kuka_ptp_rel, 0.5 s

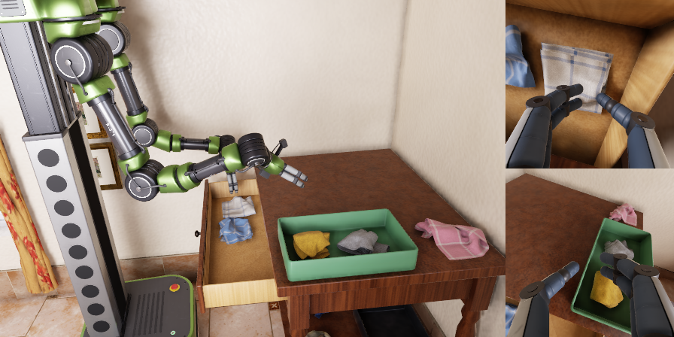R joints 18 12 102 50 -95 45, 651 -270 977, 76 9 -64, 29 -93 21, 30, tips 0 -24 146, 12 23 147, -12 23 147. L joints -4 2 79 -32 -82 -80, 479 235 698, 6 -14 -99, -1 99 -14, 19, tips 0 19 146, 12 -18 147, -12 -18 146. Torso joints 651. Base. Camera 372 -1309 1542, 12 89 -43, 99 -16 -5

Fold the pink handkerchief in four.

R: GRIP(30.1)
L: PTP_REL {A1 0.01, A2 -0.44, A3 2.51, A4 0.13, A5 -1.75, A6 -1.12}
L: GRIP(19.5)
